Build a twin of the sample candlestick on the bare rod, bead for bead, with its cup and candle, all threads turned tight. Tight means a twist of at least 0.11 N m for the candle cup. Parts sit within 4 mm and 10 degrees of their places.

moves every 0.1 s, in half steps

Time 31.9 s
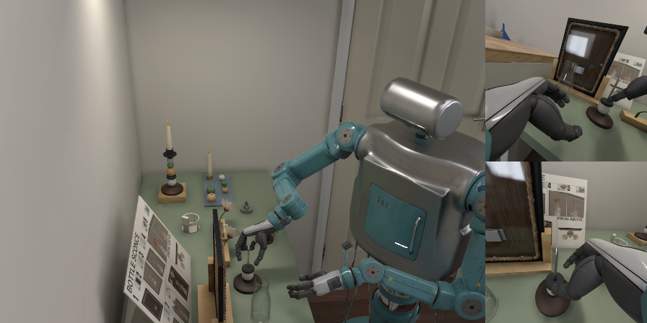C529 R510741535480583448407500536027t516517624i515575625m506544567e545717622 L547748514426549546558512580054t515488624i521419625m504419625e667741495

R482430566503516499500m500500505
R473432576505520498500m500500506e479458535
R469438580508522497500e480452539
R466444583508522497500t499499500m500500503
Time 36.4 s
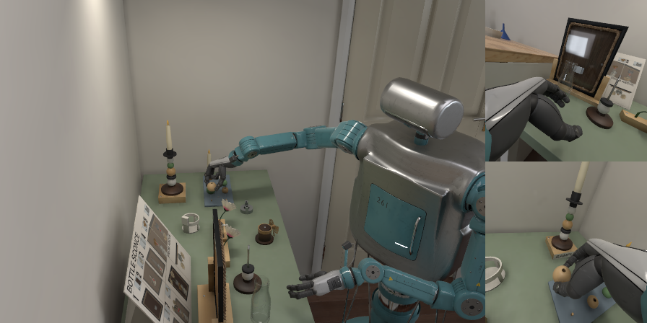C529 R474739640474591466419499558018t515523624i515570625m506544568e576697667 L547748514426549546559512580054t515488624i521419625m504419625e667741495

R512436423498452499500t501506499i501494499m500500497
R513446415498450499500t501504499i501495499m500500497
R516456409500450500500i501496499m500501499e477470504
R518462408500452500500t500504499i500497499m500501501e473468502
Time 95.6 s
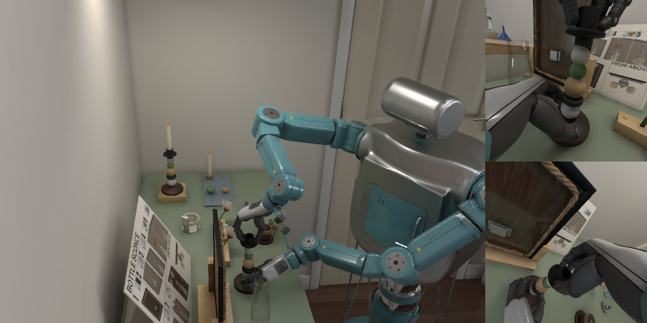C529 R510718530500600500403500523028t514526624i524569625m506568625e523651594 L511757530427562527544512589054t516487625i521419625m504418625e616716500

R497500501500384500500t500496500i500501500
R496500500500384500500i500501500e506508606 Lt492501499m498502500
R496502500499388497500t501498500i500501500
R496500500499396497500i500502500
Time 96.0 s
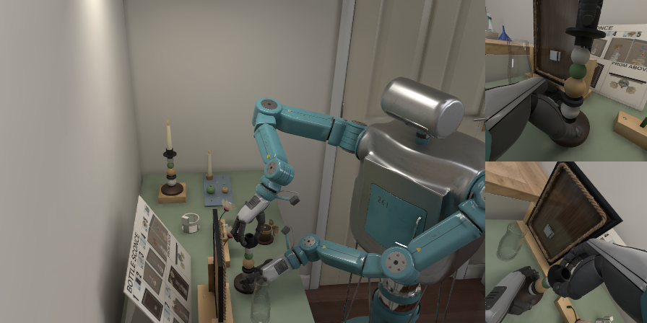C529 R511718530500600501419500441034t514522624i524571625m506572625e523653616 L511757530427562527544512589054t516488625i521419625m504418625e616716500

R494500500498410499500e511506552
R494502498498420499500
R496500498498424499500m501501500 Lt492501499
R496502498500426500500
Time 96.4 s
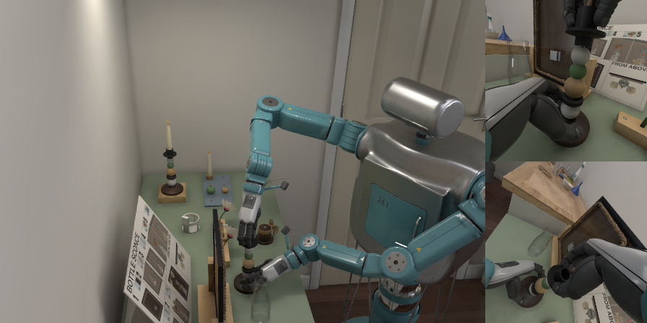C529 R510718530500600500469500405035t515522624i524572625m506572625e525654623 L511757530427562527544512589054t516488624i521419625m504418625e616716500

R498502499500428500500e494530493
R501502498500424500500e490550483
R497504501500412500500e487562464
R497506503500406500500
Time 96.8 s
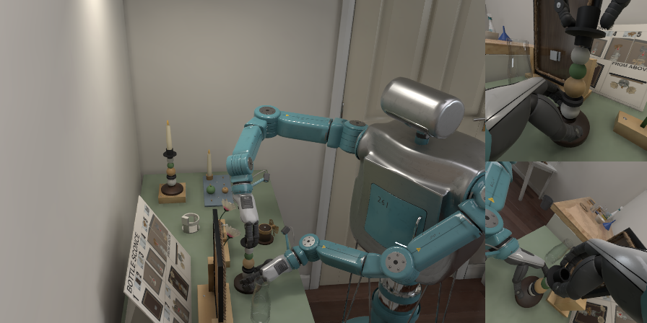C529 R510718530500600500527500404035t515522624i524572625m507573625e523664619 L511758530427562527544512589054t516488624i521419625m504419625e616716500

R497504501498432499500
Lm498502501
R497502501500494500500 Lt492500500
hold
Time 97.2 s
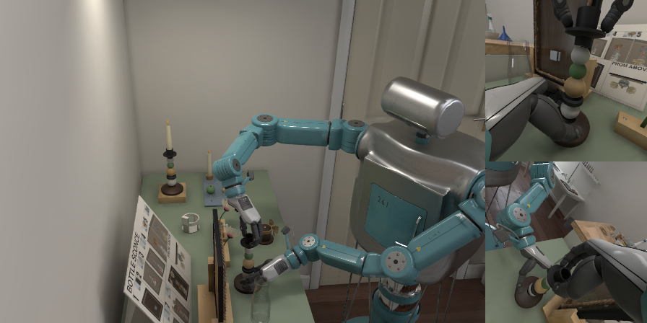C529 R510718530500600499554499416035t515522624i524572625m507573625e522667614 L511757530427562527544512589054t516488624i521419625m504419625e616716501

hold
hold
hold
R498502499502502501500t500503501i500497501m500495500
R496502498502504501500t500504501i500491501
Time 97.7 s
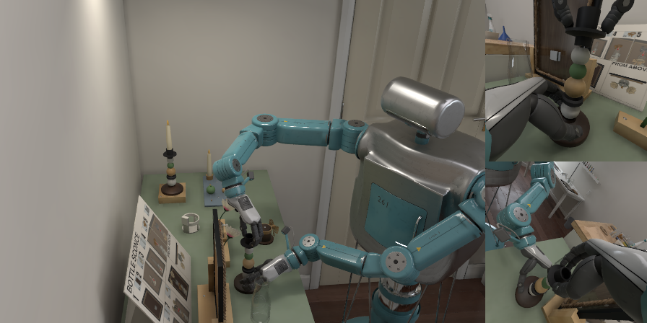C529 R510718530500600500554499416035t515522624i524572625m507572625e522666614 L511757530427562527544512589054t516488624i521419625m504418625e616716500

R496502498500510500500t500504500i500496500m500495500
R498502499498520499500t500506500i499494500m500495500
R498502499500542500500t500502500m500499500
R498500499500564500500t500505499i499496499m500499499
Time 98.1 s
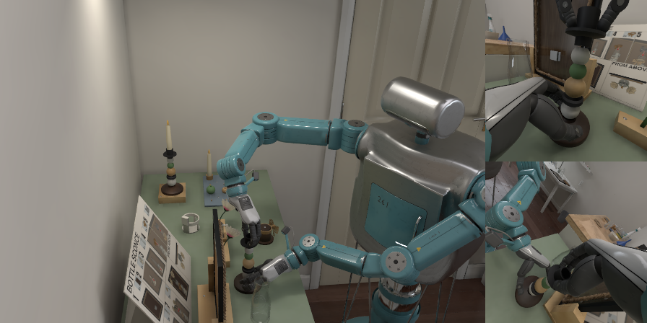C529 R510718530500600500538500408024t515527625i524565626m507566626e523666617 L511757530427562527544512589054t516488624i521419625m504419625e616716500

R499500497500574500500t501508497i499495498m499497498
R496500498500578500500t501510497i499494498
R496500498501580498500 Lm497503500
R496500498498582499500t501510498i499494499m500496499
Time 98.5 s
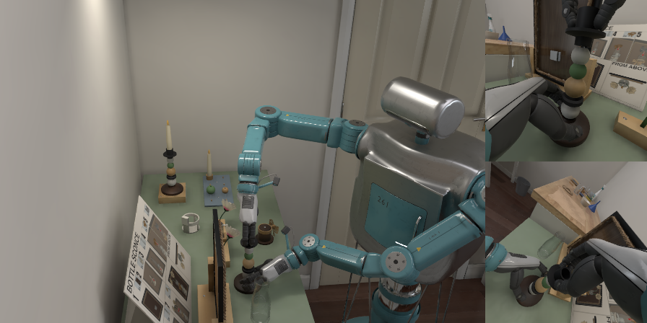C529 R510718530500600501483501402022t515528624i524564625m506565624e525663624 L511757530427562527544512589054t516488624i521419625m504418625e616716500

R496500498498582499500
R496500498500588500500
R496500498500598500500
R498500499500606500500e484494429
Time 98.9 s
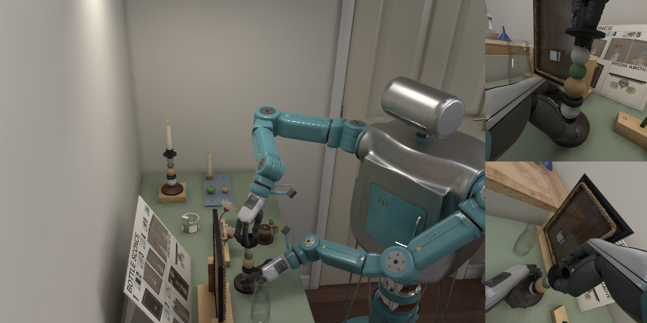C529 R510718530500600501426501433021t515528624i524564626m506565625e523662619 L511757530427562527544513589054t516488624i521419625m504419625e616716500

R498502499500612500500 Lt493501499
R498502499500612500500e489492400
R498502499500612500500
R498502499502612501500e504490396 Lt493500500m498502501
